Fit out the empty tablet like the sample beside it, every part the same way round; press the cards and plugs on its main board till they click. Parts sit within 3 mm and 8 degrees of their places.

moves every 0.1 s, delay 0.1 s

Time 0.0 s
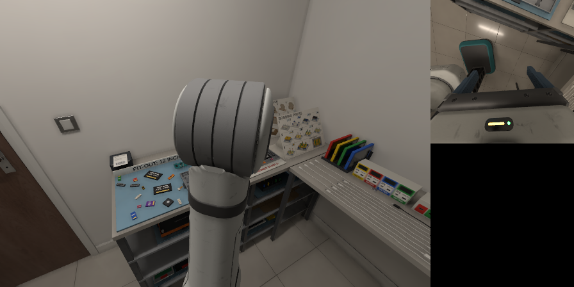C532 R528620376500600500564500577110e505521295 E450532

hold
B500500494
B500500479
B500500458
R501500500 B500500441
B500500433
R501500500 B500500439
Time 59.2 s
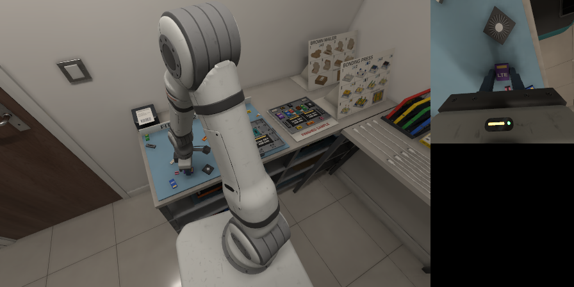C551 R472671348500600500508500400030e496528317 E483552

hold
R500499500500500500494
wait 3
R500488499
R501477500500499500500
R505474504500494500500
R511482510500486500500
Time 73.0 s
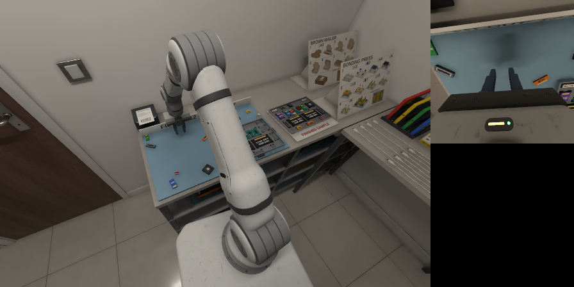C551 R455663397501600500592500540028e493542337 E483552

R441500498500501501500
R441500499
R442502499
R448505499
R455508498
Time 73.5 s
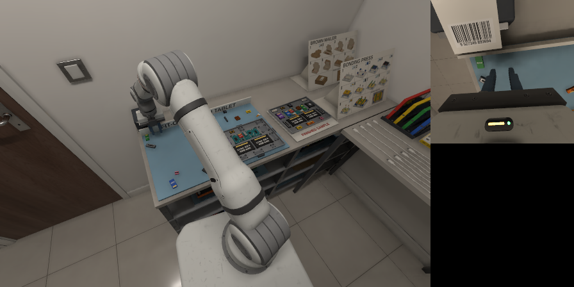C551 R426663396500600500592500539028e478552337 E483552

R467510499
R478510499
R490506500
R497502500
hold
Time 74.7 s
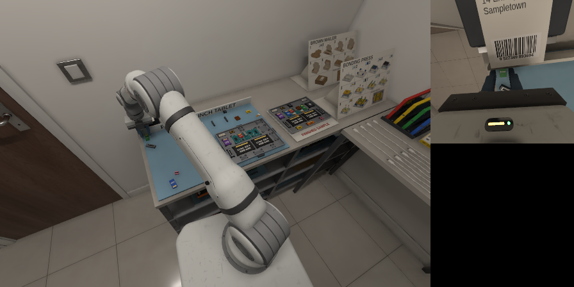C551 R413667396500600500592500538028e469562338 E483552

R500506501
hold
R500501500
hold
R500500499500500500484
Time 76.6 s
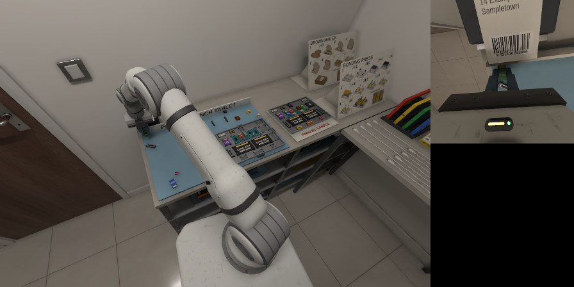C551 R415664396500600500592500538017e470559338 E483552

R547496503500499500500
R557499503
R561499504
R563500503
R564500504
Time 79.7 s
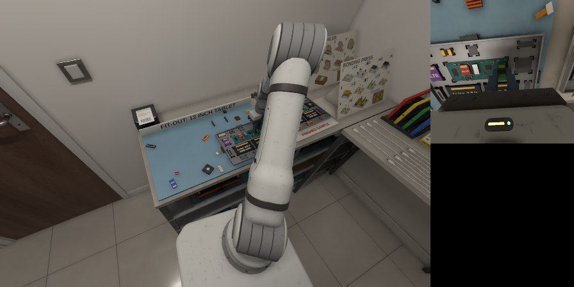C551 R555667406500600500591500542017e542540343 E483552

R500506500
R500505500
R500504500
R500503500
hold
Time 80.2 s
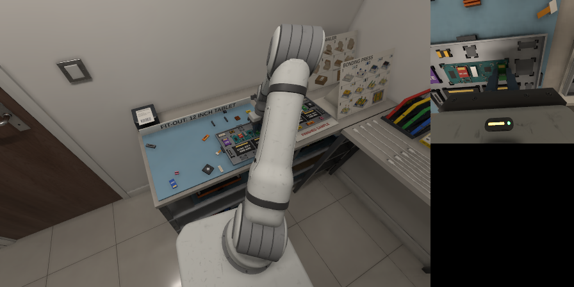C551 R555669406500600500591500542017e542541345 E483552

hold
R500500500500499500510
R500500500500499500505
hold
hold
hold
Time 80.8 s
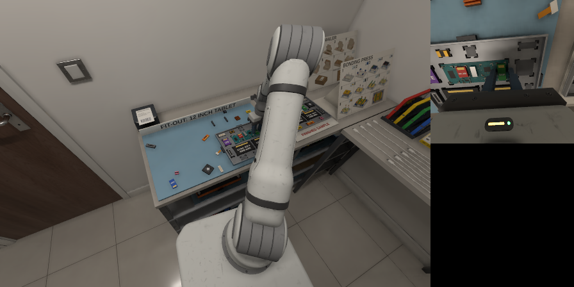C551 R555669406500600500590501543026e542542345 E483552

hold
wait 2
R500491500
R499482501500500500508
R495480505500501500500
R488486511
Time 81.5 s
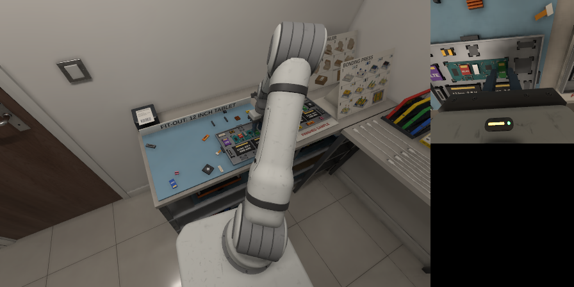C551 R554665406500600500590501543029e542540343 E483552

R479494520500501500500
R472498528500502500500
R467500533
R464500536500502500500
R462500537500502500500
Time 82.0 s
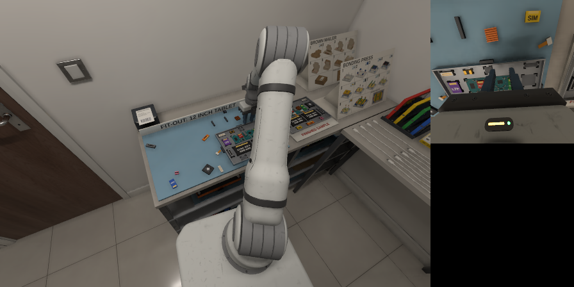C551 R542663418500600499591501541030e536543347 E483552

R462500537501503500500
R463501537501503500500
R463502536
R466505534500502501500
R471508529
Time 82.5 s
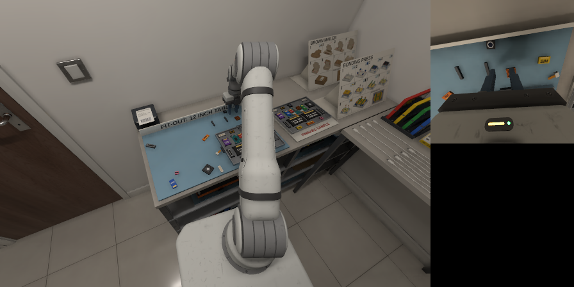C551 R523663437500600500593500537030e527554357 E483552

R479510521
R486510514501501500500
R494506506
R498502502
R500500500
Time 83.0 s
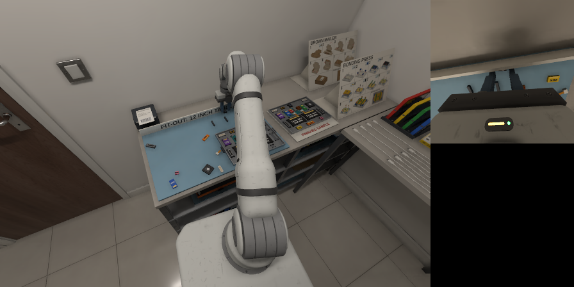C551 R515667445500600500594500535030e522564363 E483552

hold
hold
R501505500500503500500
R500509500500506500500
R500510500500506500500
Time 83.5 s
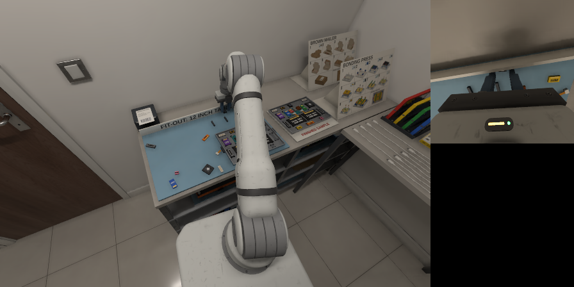C551 R515668445500600500595500533030e522564363 E483552

R500505500
R500502499
hold
R500500500
R500499500500500500484
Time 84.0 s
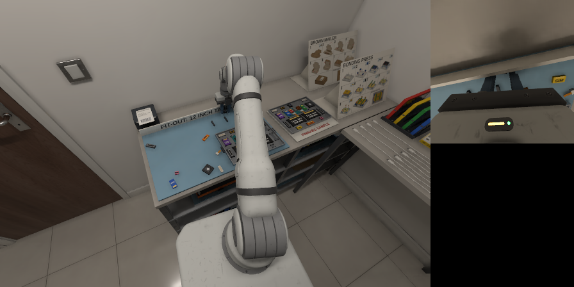C551 R515671445500600500596500529030e522566364 E483552

hold
hold
R500500500
hold
hold
R500500500500500500494
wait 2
R500488500
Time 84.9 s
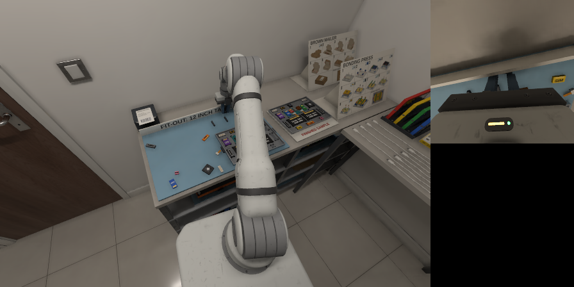C551 R515671445500600500596500529019e522566364 E483552

R501476499
R505473492500499500500
R510482483500498500500
R518491470500496500500
R524496459499495500500
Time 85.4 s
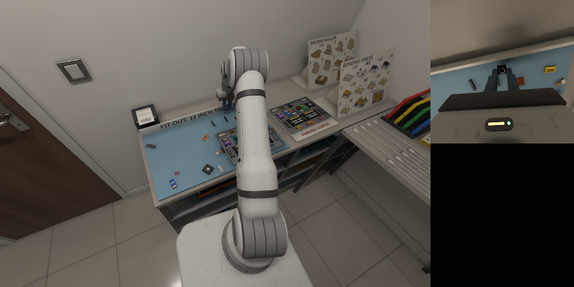C551 R517662441500600500595500531019e523559360 E483552

R529499450499494500500
R531501448500494500500
R530505450500495500500
R526507456500496500500
R518509469499496500500
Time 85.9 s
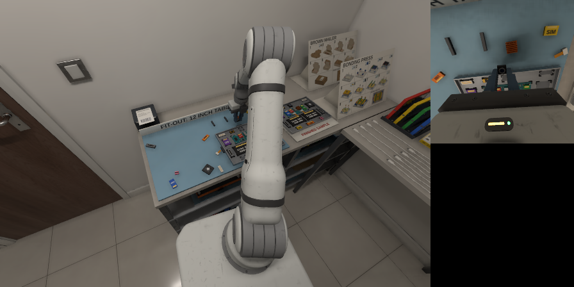C551 R532663417499600500592501539019e530543348 E483552

R512509480
R506506490
hold
hold
R500500501
hold
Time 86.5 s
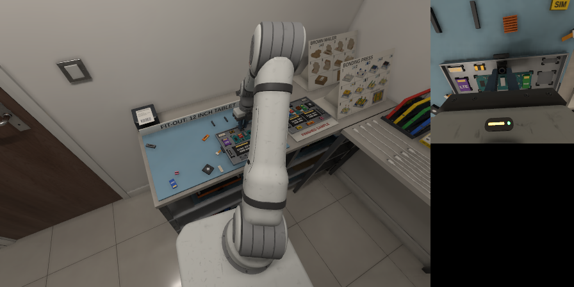C551 R536666409499600500591501542019e533540345 E483552

hold
R500504500
R500508500
R500509500
R500506500
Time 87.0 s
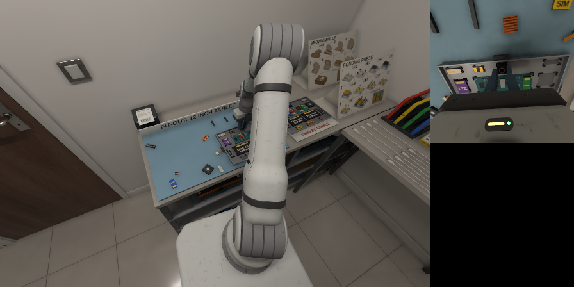C551 R536668410499600500591501542019e533541345 E483552

R500504500
R500503500
R500502500
hold
hold
R500501500500500500510
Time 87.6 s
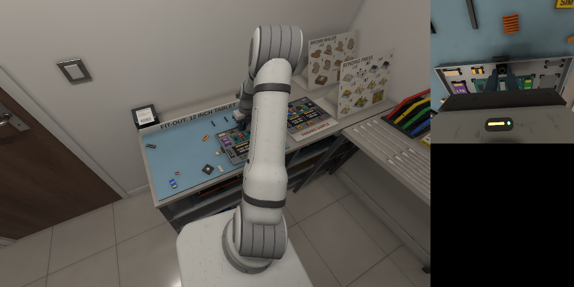C551 R536670410499600500591501542019e533542347 E483552

R500501500500500500505
hold
R500500500
hold
hold
R500489500
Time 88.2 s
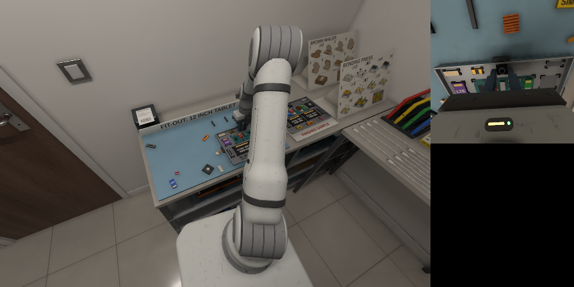C551 R536670410499600500591501542025e533542347 E483552

R499481499500500500512
R491479497500501500500
R481486495500503500525
R466493493500506500500
R453498489500508500517
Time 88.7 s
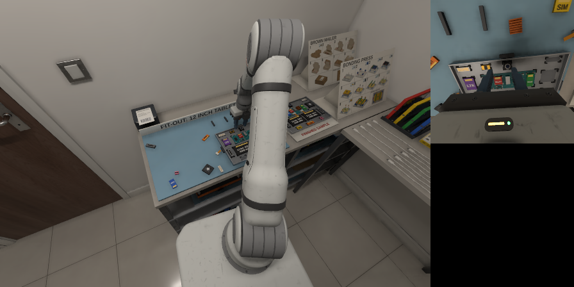C551 R531663408499600500592501540045e531538343 E483552

R444500487500509500500
R439500486500509500500
R438500485500510500500
R437500485500510500500
R437500486500510501500
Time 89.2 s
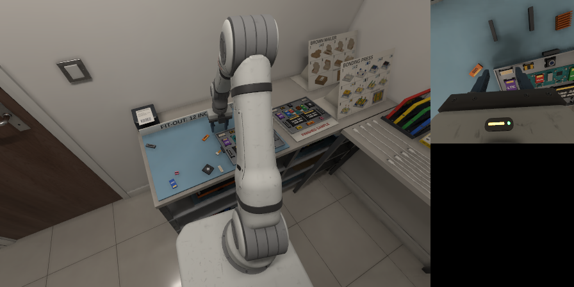C551 R503663402500600500597500524058e517536339 E483552

R437500486499510501500
R438499485499510501500
R438499485500510500500
R438500486500510500500
R437501486500510501500
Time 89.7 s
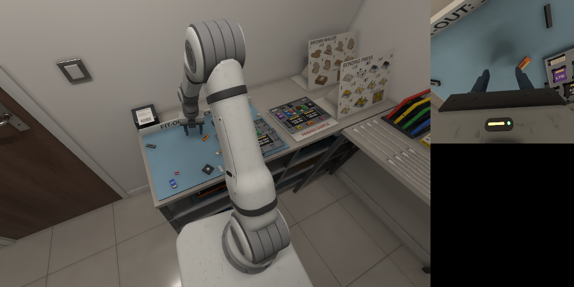C551 R472662394501600500600499507058e502537336 E483552

R437500486500510501500
R437499485500511501500
R438500485500511500500
R439502486500510500500
R444506487500509501500
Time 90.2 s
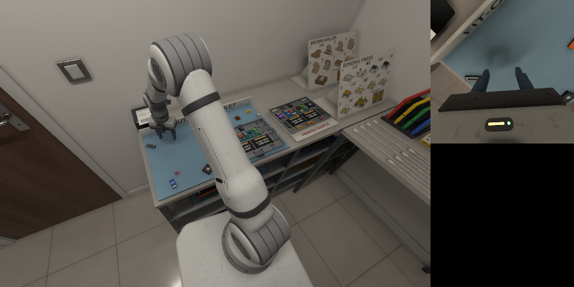C551 R444663387500600500600500491058e486542332 E483552

R451508489500508501500
R465510492500506501500
R477510494
R489506497500501501500
hold
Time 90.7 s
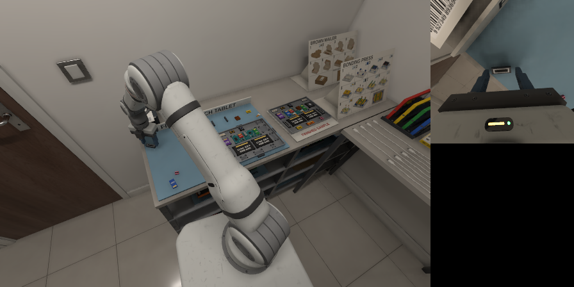C551 R422667382500600500598500479058e474549331 E483552

hold
R501500500500500500500
hold
R501503500
R501507500
R501510500
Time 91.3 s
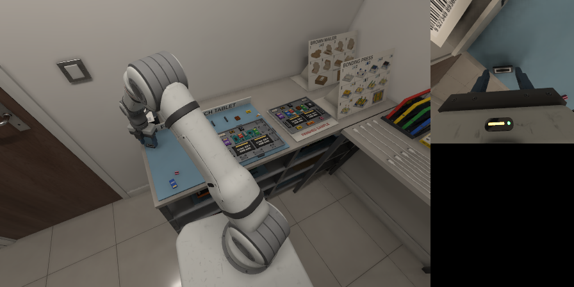C551 R421667382500600500598500479058e473550331 E483552

R501508500
hold
hold
R500500500500500500484
hold
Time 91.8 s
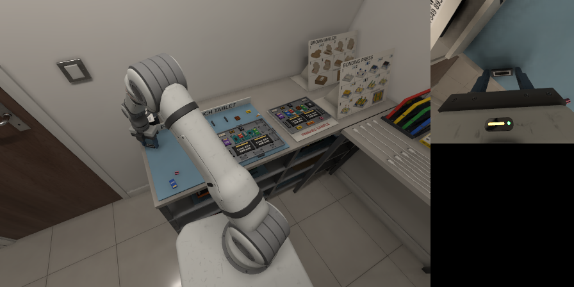C551 R422670382500600500598500479058e472551332 E483552

hold
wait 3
R500499499500500500494
hold
hold
R500500500
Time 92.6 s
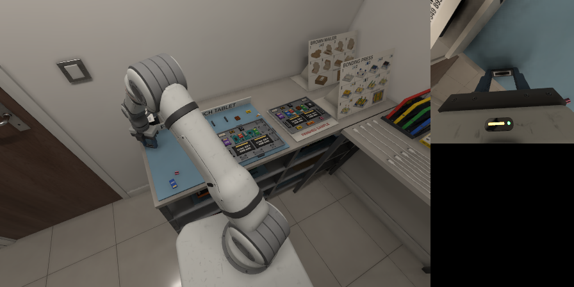C551 R422670382500600500598500479047e472551332 E483552

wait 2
R500488500
R502476500
R509474501500502500500
R520482502500504500500
R535492503500506500500
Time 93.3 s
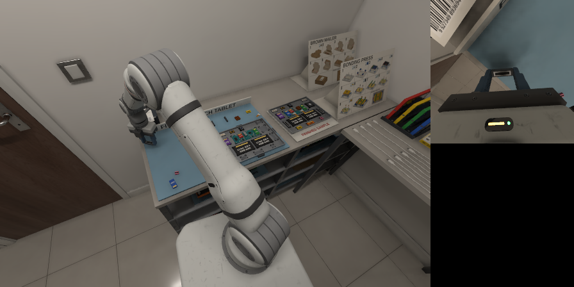C551 R423664382500600500598500478047e475548330 E483552

R547496504500508500500
R557499505500509500500
R561500506500510499500
R564500506500511499500
R564500506500511499500
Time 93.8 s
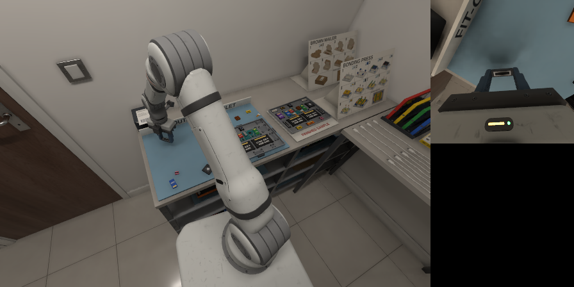C551 R446662384499600500594500465047e488539330 E483552

R564499506500511500500
R564500506500511500500
R564499506500511499500
R563500506500510499500
R563500506500510499500
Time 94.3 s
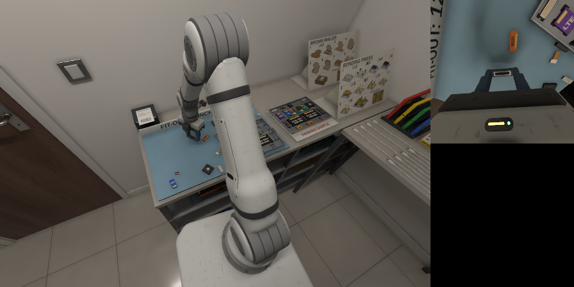C551 R478661388499600500585501448047e504533331 E483552

R564500506500511500500
R564499507500511500500
R563500506500511499500
R563500506500511499500
R563500506500511499500
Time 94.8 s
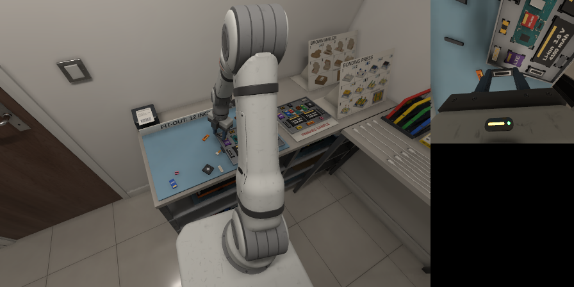C551 R506661391499600500575501434047e519531333 E483552

R564499506500511499500
R564500506500510499500
R564500506500510500500
R564500507500511500500
R563500507500511499500
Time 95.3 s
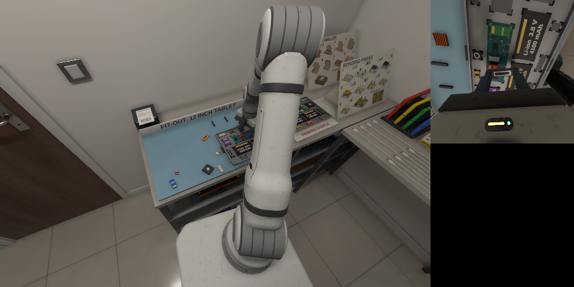C551 R541661394499600500560500420047e535532334 E483552

R562501506500511499500
R557505505500510499500
R550507505500508499500
R536510504500506499500
R523509503
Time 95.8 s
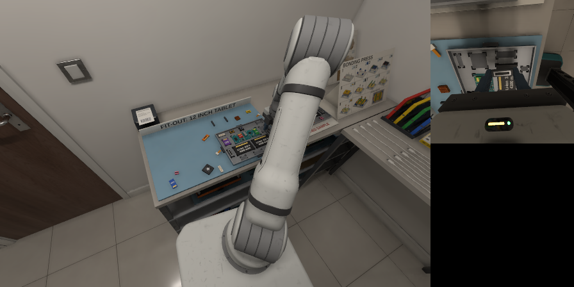C551 R570663398500600500545500411047e550537337 E483552

R511506501500502500500
hold
hold
hold
hold
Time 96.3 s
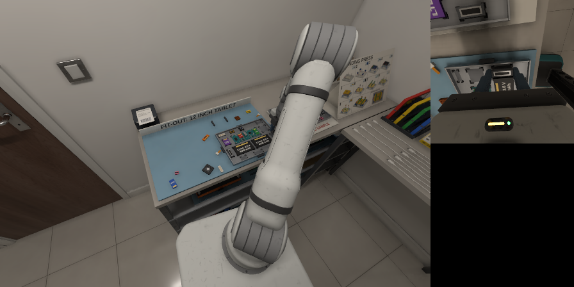C551 R577666398500600500542500409047e553539339 E483552

R500504500
R500508500
R500509500
R500506500
R500504500
R500504500
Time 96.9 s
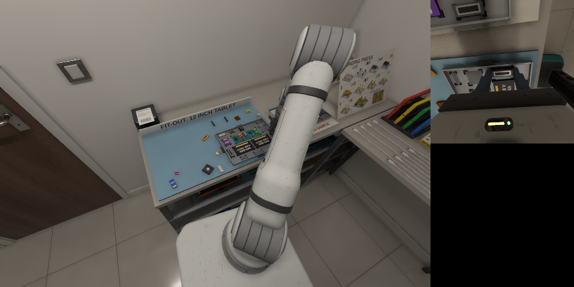C551 R577669398500600500542500409047e554541340 E483552

hold
hold
hold
R500500500500500500510
R500500500500500500505
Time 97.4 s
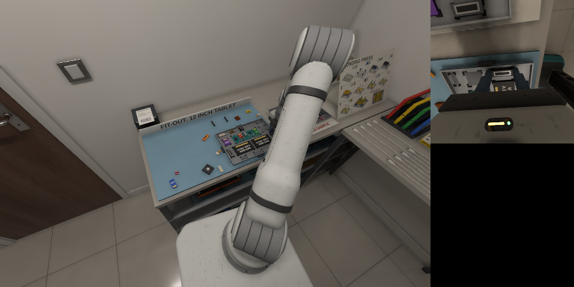C551 R577670398500600500542500409047e554541341 E483552

hold
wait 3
R500490499
R499482500500500500488
R494480505
R487486510500499500484
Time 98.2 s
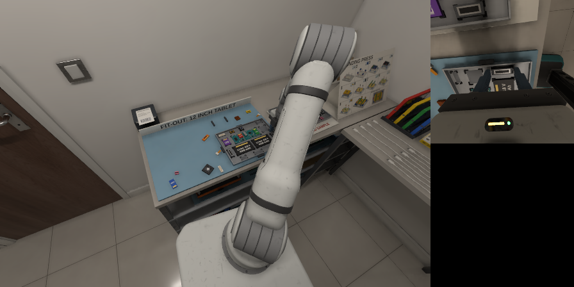C551 R576666398500600500542500409052e553539339 E483552

R477493518
R468497524500499500500
R462500530500499500500
R459501533
R458500533500499500500
